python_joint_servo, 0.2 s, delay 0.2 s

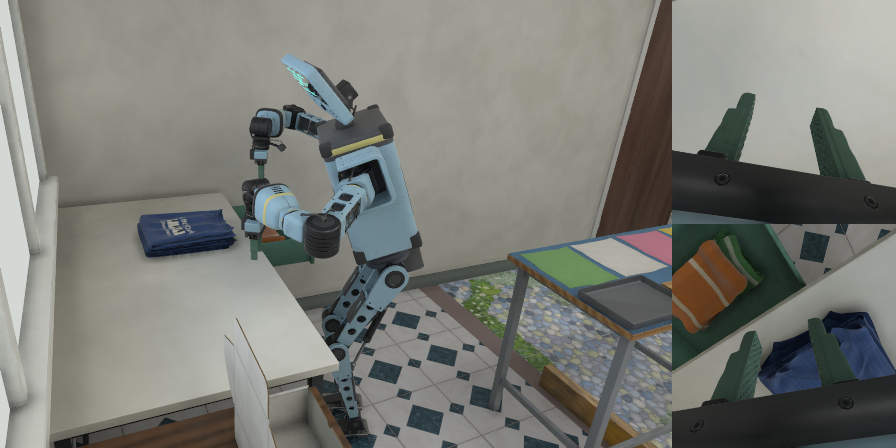R joints 117 54 -88 127 98 -93 73, 382 -217 1044, 0 1 -100, 0 100 1, 42. L joints 87 70 -66 130 85 -97 48, 368 316 981, 1 0 -100, 17 99 1, 49. Torso joints 459. Base. Camera 267 1858 1769, -9 -91 -40, -100 7 6
right.servo_j([2.048, 0.943, -1.533, 2.209, 1.718, -1.630, 1.272])
right.gripper.move(0.042)
left.servo_j([1.525, 1.228, -1.155, 2.264, 1.489, -1.685, 0.837])
left.gripper.move(0.049)
torso.move(0.459)
base.move(0.000, 0.000, 0.000)

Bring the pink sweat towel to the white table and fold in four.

base.move(0.003, 0.041, 0.055)
